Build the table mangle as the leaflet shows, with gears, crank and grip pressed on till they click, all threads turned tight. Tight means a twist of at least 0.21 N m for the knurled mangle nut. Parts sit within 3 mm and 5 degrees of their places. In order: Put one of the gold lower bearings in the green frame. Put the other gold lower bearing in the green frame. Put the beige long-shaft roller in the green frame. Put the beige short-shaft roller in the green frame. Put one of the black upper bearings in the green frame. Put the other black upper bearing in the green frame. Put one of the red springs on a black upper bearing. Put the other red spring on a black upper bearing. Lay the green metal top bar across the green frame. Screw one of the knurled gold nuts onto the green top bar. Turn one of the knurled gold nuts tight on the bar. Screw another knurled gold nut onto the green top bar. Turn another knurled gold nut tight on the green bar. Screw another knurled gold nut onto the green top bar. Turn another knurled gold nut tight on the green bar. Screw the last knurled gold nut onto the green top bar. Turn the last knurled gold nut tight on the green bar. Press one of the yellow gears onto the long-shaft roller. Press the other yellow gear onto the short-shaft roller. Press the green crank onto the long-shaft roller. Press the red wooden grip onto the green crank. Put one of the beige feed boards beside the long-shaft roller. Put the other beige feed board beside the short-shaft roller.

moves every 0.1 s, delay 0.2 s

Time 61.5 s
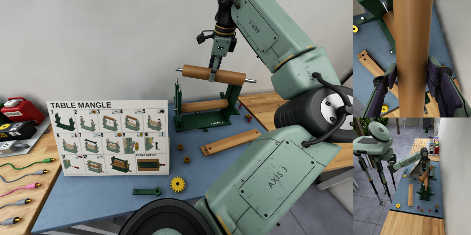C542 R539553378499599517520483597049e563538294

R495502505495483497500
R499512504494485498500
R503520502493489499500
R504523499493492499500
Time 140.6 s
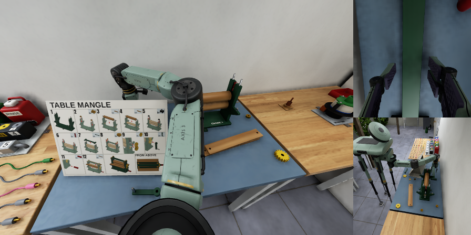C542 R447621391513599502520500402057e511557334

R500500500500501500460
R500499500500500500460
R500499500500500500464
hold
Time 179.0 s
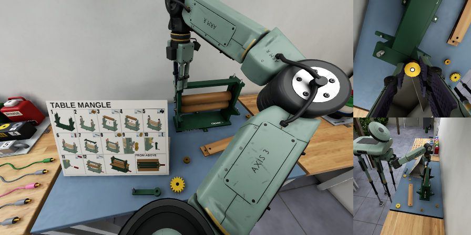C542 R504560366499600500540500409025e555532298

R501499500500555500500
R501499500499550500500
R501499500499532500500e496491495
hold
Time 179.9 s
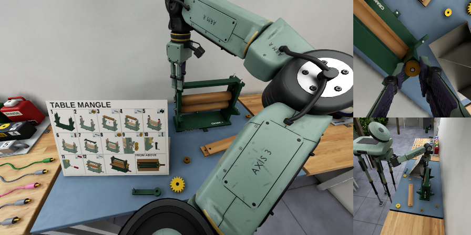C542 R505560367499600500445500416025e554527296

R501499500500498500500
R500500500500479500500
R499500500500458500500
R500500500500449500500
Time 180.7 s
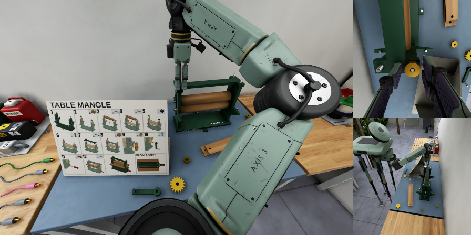C542 R505560367499600500534500406036e556536302

R501500500501447499500e501510506
R500501500500447500500e500504503
R499500500500446500500e500500500
R500500500500447500500e500499499
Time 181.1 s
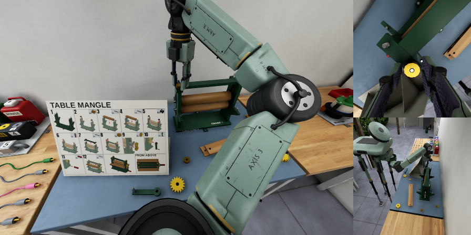C542 R505560367500600500591500459036e556540304

R500500500500448500500e500500500
R500500500500447500500e500500500
R500500500500448500500e500500500
R500500500500447500500e500500500
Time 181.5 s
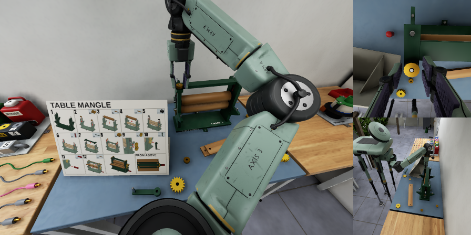C542 R505560367499600500593501537036e556540304

R500500500500446500500e500500500
R500500500500446500500e500500499
R500500500501447500500e500500500
R500500500501447500500e501500499
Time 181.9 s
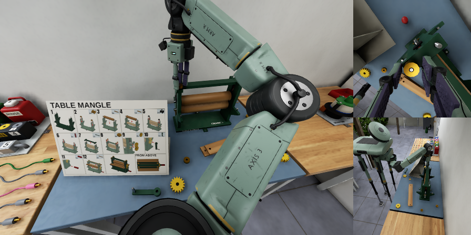C542 R505560367500600500537501593036e556540304

R500500500500447500500e500500500
R500500500500447500500e500500500
R500500500500446500500e500500500
R500500500500447500500e500500500
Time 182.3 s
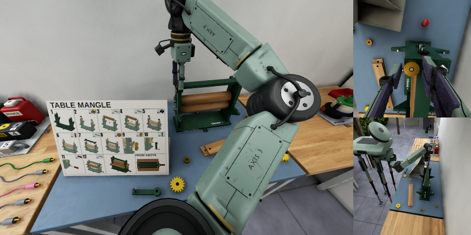C542 R505560367499600500459500591036e556540304

R500500500500446500500e500500500
R500500500500447500500e500500500
R500500500500448500500e500500500
R500500500500448500500e500500500
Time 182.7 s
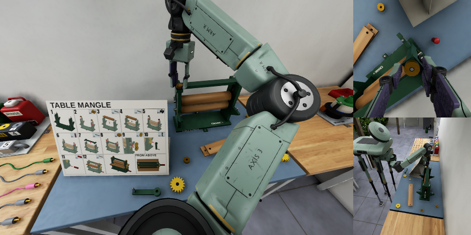C542 R505560367499600500405499532036e556540304

R500500500501450500482e500500500
R500500500501467500500
R500500500500491500500
R500500500500519500500
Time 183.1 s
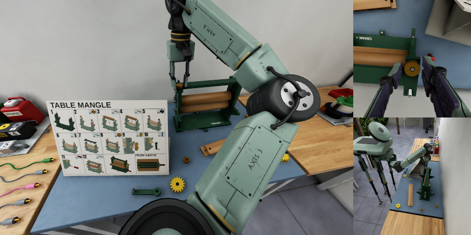C542 R505560367499600500406499467032e556541305

R500500500500541500500e499485490
R500500500499550500500
R500500500499552500500
R500500500500551500490
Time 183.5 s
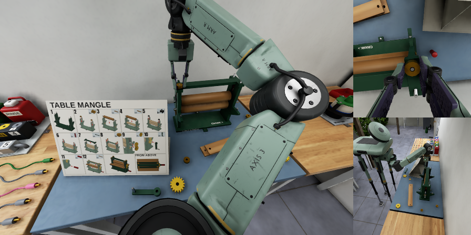C542 R505560367499600500401499515025e556536302

R500500500500551499500e498489493
R500500500500551499500e498493497
R500500500500552500500e499498499
R500500500500552500500e499499500
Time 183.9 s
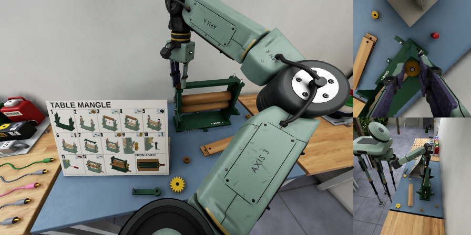C542 R505560366500600500440500580025e555531298

R499499501500552500500e500502502
R499499501500552500500
R499499501500551500500e499500501
R500499501500551501500
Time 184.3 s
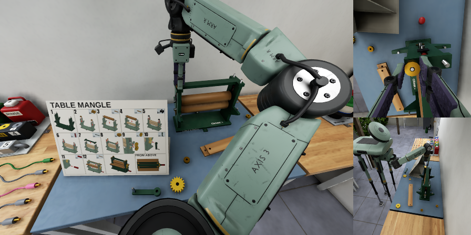C542 R505560366500600500515500599025e555531298

R500499501500551501500e500501501
R500499502500551500500e500502502
R500499502500552500500e499502503
R500499502500551500500e499499500
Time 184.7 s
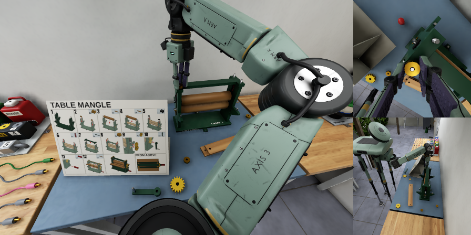C542 R505560366500600500580500560025e555531298

R500499502500552500500e499499500
R500499502500552500500e501502501
R501499502501552500500e500500500
R501499502501551500500e500500499
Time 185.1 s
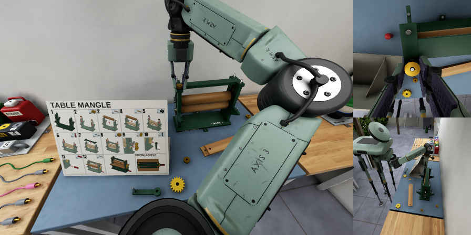C542 R505560366500600499599500486025e555531299

R501499502500551500500e500499499
R501499501500552500500e501502501
R501499501500552499500e499498499
R501499501500552499500e500500499
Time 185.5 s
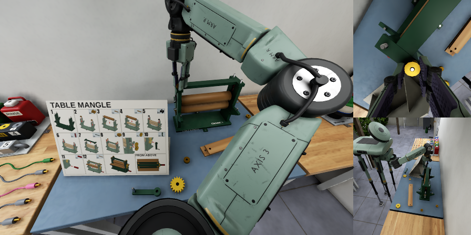C542 R505560366499600500561500421025e555531299

R501499500500552500500e500497498
R500499500500553500500e500499499
R499499500500549500500e498497499
R499499501500530500500
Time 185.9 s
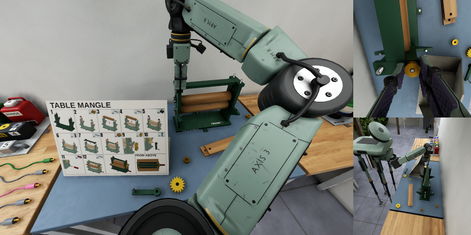C542 R505560366500600500488500401025e555531298

R500500501500513500500
R501500500500503500500
hold
R501500500500503500500
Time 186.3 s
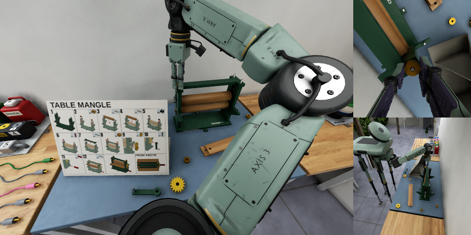C542 R505560367499600500463500407025e554530297

R501500500500515500500
R501500500500526500500
R500500500500520500500
hold
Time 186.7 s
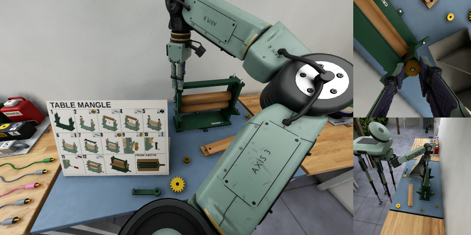C542 R505560367499600500445500417026e554528296

R500500500500502500500
hold
R500500500500501500517
hold
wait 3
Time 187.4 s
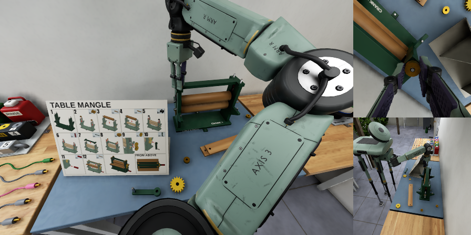C542 R505560366499600500440500420025e554527295

hold
hold
hold
hold
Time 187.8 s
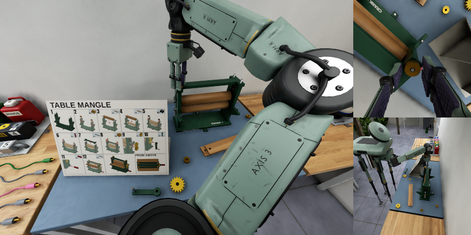C542 R505560366499600500439500421042e554527295

hold
R500497500
R500494500e499502503
R500490499e499502503
R500487495501498500504
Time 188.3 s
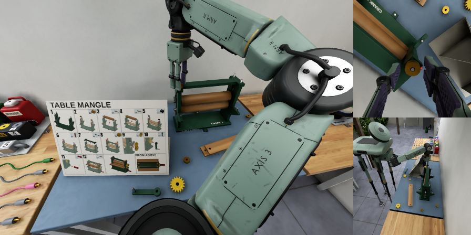C542 R505558366499600500439500421042e553527296

R501485484503495499500e509502492
R503487471505491499500e520513490
R505495462507488499500e529520483
R507504456507486498500e532523478
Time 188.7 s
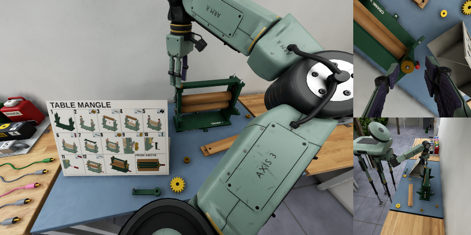C542 R505553360500600505445504416046e557529293

R507519460506485498500e531523475
R507534467505484498500e529521471
R507544473502484498500e524517469
R507549475500484497500e521519472
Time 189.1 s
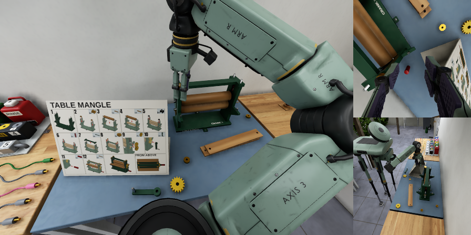C542 R508561343501599516465515407046e571539282

R506550475498485498500e518522477
R505550474496485498500e515517476
R504548474495485498500e512513477
R504547474493485499500e511519485
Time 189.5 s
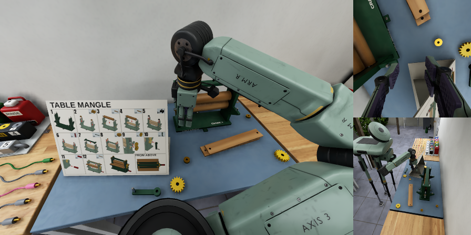C542 R511582331501599515489515402046e579547270

R504546475492485499500e511525492
R503543476492486500500e508527496
R502531482493490500500
R502519489495494500500
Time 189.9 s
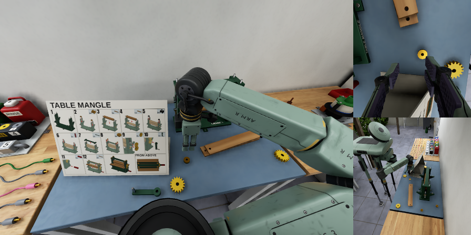C542 R512603320500600504511504401046e584557265

R501508495498497500500
R500502499
hold
hold
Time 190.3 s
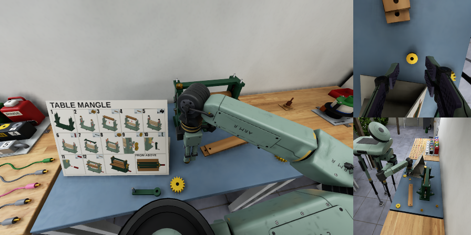C542 R513608317500600500517500402046e585560264

R500508500500499500500
R500517500500498499500
R500527500
R500533500
R500526500
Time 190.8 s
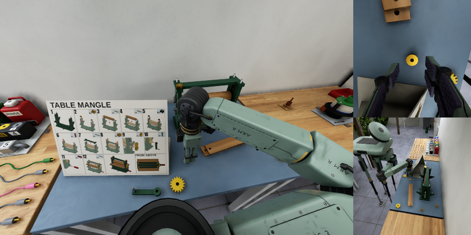C542 R513613318501600500519500402046e585563265

R500515500500500500472
R500506500500501500500
R500501500500502500500
R500500500
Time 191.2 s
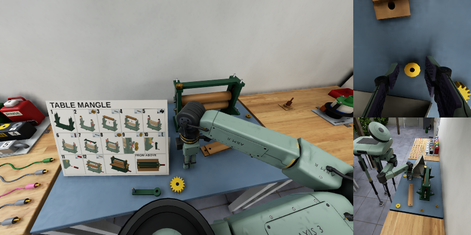C542 R513623318501600500519499402044e585566265

hold
hold
hold
hold
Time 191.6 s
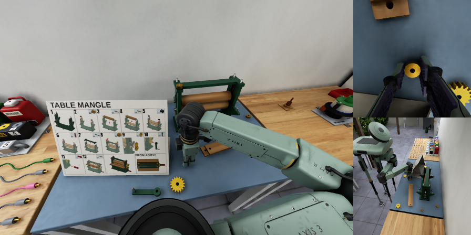C542 R513623318501600500517500402026e585566265

R500498500500500500490
R500495500
R500490501
R500483502501499500500e499497501
